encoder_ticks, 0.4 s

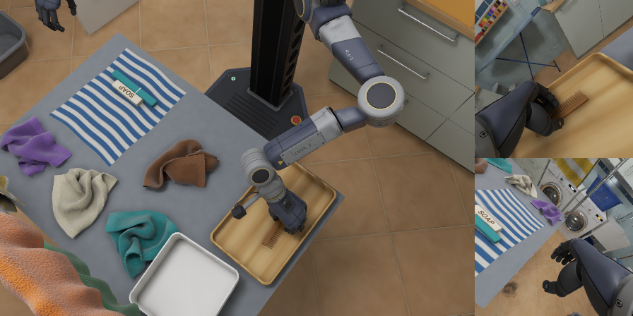R joints 90 55 -60 106 66 -88 -11, 418 -413 133, 0 0 -100, 99 17 0, 50, tips 15 15 125, 21 79 125, 4 79 125, -12 80 122, -27 82 109. L joints 56 87 -110 81 57 -88 121, 497 440 23, 0 -1 -100, -2 -100 1, 24, tips 15 -24 125, 21 -64 126, 4 -63 125, -12 -58 121, -28 -59 109. Torso joints 543. Base. Camera 766 494 1099, -30 -23 -93, -61 79 0
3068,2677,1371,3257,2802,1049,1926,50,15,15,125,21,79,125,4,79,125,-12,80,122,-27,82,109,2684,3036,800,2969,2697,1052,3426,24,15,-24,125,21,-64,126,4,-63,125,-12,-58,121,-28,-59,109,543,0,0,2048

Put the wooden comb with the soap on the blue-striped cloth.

3067,2678,1371,3257,2801,1049,1927,49,15,15,125,21,79,125,4,79,125,-12,80,122,-27,82,109,2682,3036,801,2966,2698,1052,3424,2,15,-33,123,21,-57,124,4,-60,124,-12,-58,122,-28,-57,109,543,0,0,2048
